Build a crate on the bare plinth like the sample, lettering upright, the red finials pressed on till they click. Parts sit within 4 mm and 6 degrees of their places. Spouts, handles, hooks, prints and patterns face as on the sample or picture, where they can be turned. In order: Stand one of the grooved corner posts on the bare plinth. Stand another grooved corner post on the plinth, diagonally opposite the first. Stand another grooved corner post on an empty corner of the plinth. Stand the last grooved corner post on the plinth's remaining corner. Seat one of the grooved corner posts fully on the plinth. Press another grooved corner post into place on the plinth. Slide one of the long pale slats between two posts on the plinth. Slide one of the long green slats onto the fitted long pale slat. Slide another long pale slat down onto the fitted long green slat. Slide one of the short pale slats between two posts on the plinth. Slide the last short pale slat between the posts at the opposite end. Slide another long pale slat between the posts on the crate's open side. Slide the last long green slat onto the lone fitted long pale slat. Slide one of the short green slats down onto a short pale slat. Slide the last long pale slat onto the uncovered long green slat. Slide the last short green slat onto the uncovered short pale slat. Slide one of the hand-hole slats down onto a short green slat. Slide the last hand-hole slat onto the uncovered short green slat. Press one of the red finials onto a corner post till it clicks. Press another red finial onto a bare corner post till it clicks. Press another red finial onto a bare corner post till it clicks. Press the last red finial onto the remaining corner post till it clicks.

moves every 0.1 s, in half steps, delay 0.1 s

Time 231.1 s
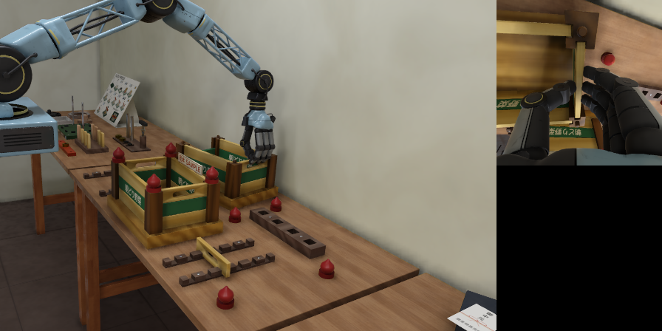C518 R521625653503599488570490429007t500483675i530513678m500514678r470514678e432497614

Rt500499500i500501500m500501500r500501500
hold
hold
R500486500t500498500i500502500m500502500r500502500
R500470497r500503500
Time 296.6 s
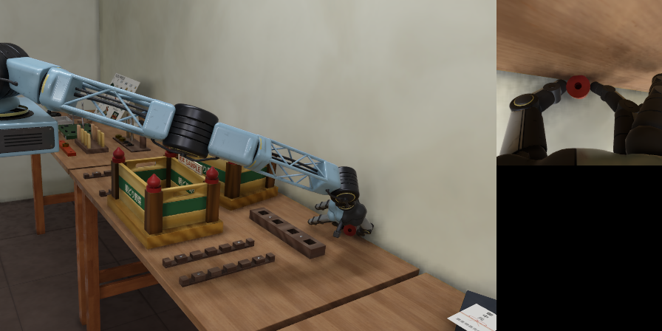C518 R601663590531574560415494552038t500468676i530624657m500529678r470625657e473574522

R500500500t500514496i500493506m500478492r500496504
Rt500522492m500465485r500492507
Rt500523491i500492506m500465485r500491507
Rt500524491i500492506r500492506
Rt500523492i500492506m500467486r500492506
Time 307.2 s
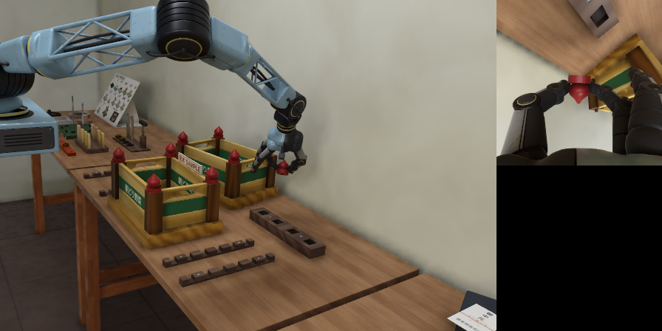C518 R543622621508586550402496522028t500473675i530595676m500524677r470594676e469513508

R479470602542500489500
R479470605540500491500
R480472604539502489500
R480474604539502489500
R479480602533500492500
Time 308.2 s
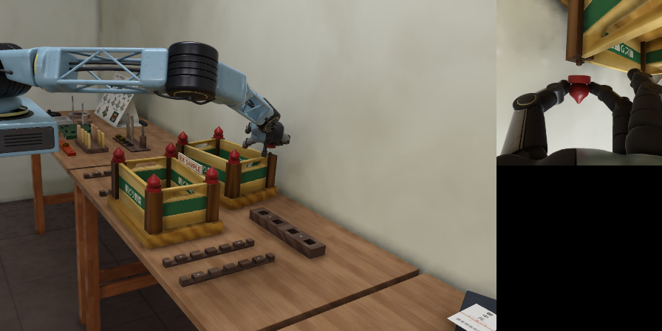C518 R535615666518552584402499522028t500473675i530594677m500524677r470594676e474538511

R500510500t500510497i500497501m500484495r500496502
R500504500t500508498i500498501m500488496r500498501
Ri500501500
Rr500502499
hold
R500508503
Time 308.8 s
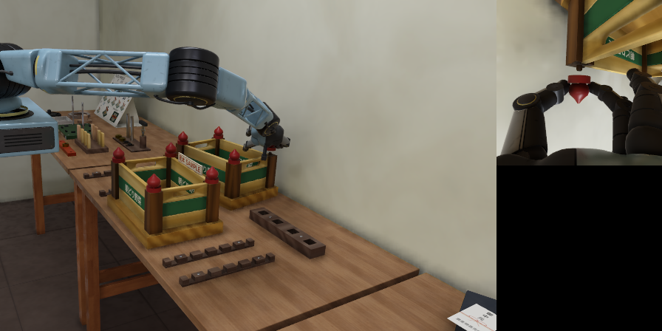C518 R535616666518551584402499522029t500472675i530594677m500524677r470593677e474540511

R500514506501498499500
R498522504
R500522500
R500520500
R500518500t500510497i500501499m500485495
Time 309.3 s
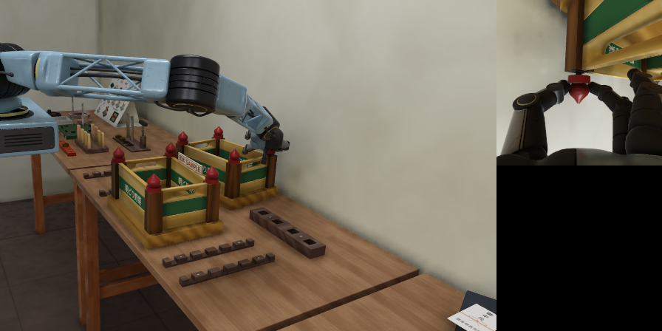C518 R535620666518551584402499521029t500472675i530594677m500524677r470594677e475544511

Rt500509497m500487496
Rt500510497m500485495
Rt500512496m500482494r500501499
R500506500t500515495m500478492
Rt500518493m500473489
R500508500t500521492m500469487
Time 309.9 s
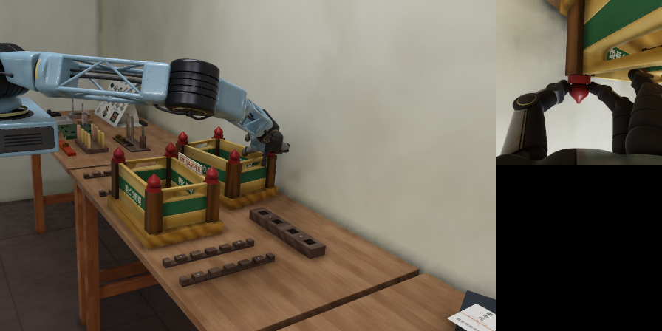C518 R535622667518550585402499521028t500472675i530595676m500524677r470594676e475546511

R500512503t500521492m500468486
R500514503
R500516503
hold
hold
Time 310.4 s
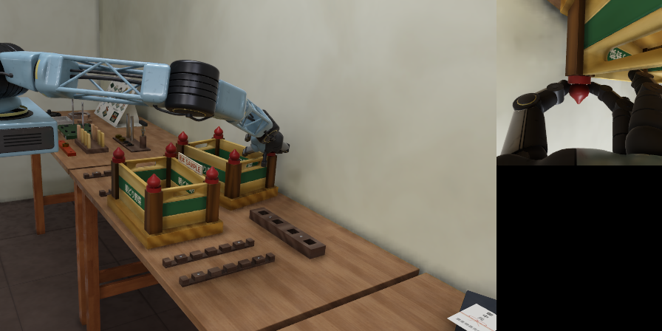C518 R535622667518550585402499521028t500473674i530595676m500524677r470594676e475547512

R499518501499500501500
R499522501
hold
R499522501499500501500
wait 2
R499512499
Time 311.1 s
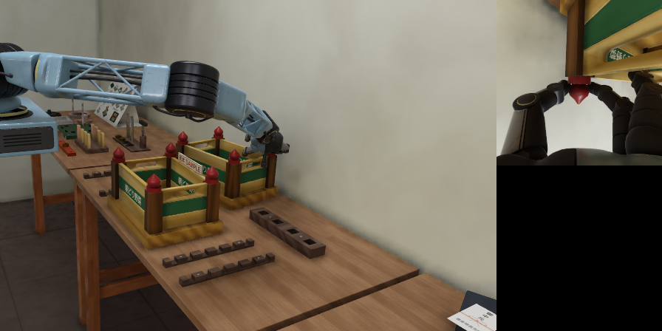C518 R535622667518550585402499521027t500473674i530595676m500524677r470594676e475547512

R499504499t500516495m500475490
R499504499t500505498m500491497
Rt500499500m500500501
R499504499m500501500
hold
Rt500499500m500500499
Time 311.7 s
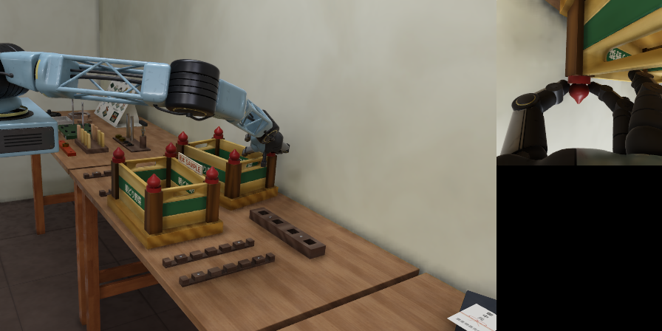C518 R535622667518550584402499521032t500471675i530595676m500526678r470594676e475546512

Rt500497500i500502499m500502500r500502499
Rt500492500i500511494m500508500r500511495
Rt500487501i500520489m500513501r500516491
Rr500521488
Rt500495501i500514491m500506501r500519487
Ri500512491m500501500r500514490
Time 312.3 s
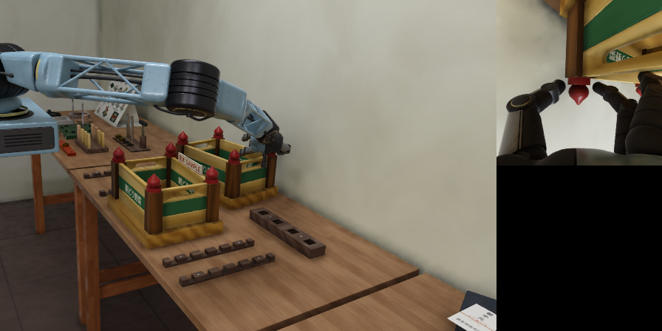C518 R535623667518551584402499521053t500460675i530611667m500537678r470609668e475546512

R500498500i500510492r500508494
R500486500
R500468500t500498500m500502500
R499438496t500495500m500505500r500501499
R496414487t500491500i500501499m500509500r500502498
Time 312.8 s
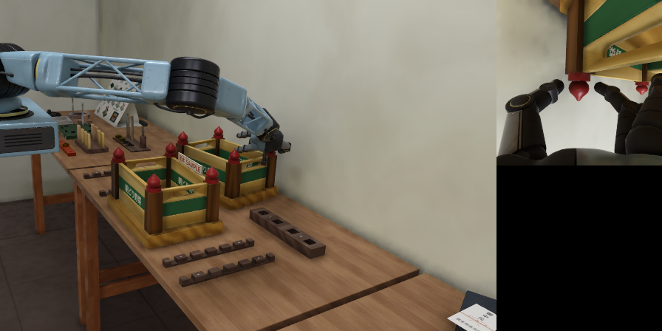C518 R535620667518551584402499521056t500459676i530624658m500539678r470623659e475544511

R492404464
R487412444t500494500
R488434438
R490456450r500503497
R493474468
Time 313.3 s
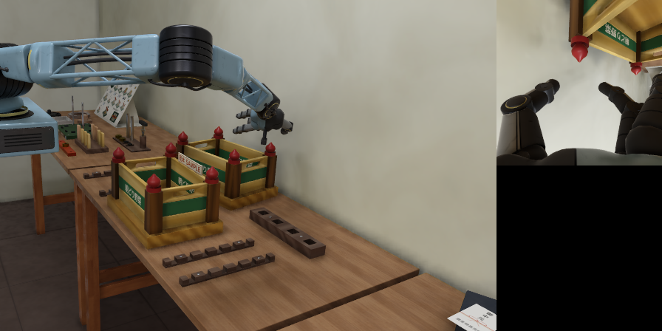C518 R533599657518551584402499522073t500451676i530624657m500547678r470623659e471527501

R497486481
R498494491
hold
R500500500
hold
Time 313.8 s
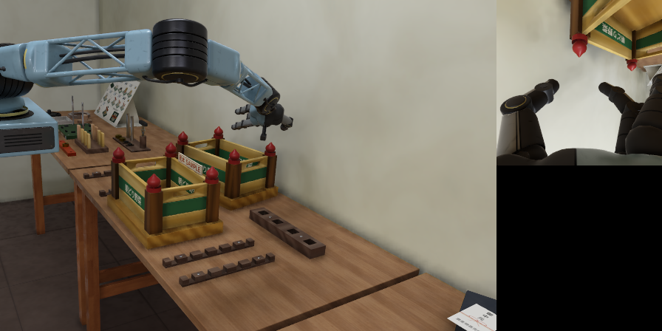C518 R532595652518551584402499521074t500450676i530625657m500547678r470622659e469525496

hold
hold
hold
hold
hold
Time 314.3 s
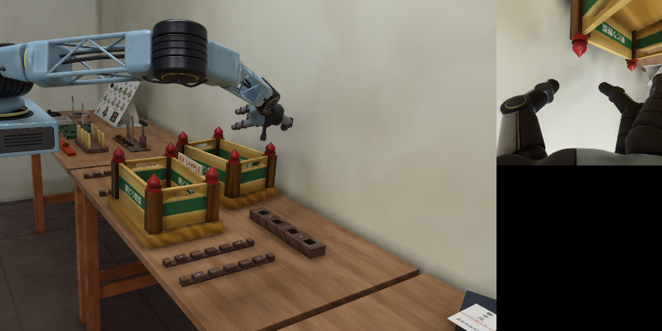C518 R532595652518551584402499521074t500450676i530625657m500547678r470622659e469526496

hold
hold
hold
hold
hold
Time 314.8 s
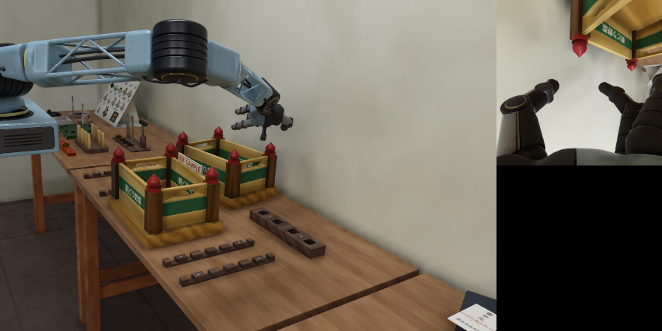C518 R532595652518551584402499521074t500450676i530625657m500547678r470622659e469526496

done
